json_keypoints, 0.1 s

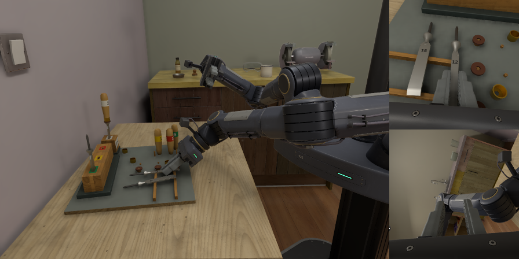R 327 -340 291, 53 85 -6, 27 -24 -93, 27. L 533 -302 30, 74 -29 -60, -36 -93 0, 10. Base. Camera 833 378 436, -48 -80 -35, -85 52 -3
{"right": {"points": [264.0, -442.1, 298.8, 320.6, -334.7, 313.0, 333.6, -346.0, 269.2]}, "left": {"points": [443.5, -267.8, 102.2, 527.2, -316.2, 29.5, 538.2, -287.9, 29.7]}, "base": [0.0, 0.0, 0.000]}

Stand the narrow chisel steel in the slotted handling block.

{"right": {"points": [264.0, -442.1, 298.7, 320.7, -334.7, 313.0, 333.6, -346.0, 269.2]}, "left": {"points": [443.7, -263.4, 115.4, 525.8, -314.2, 42.9, 536.0, -289.4, 42.1]}, "base": [-0.1, -0.1, 0.000]}
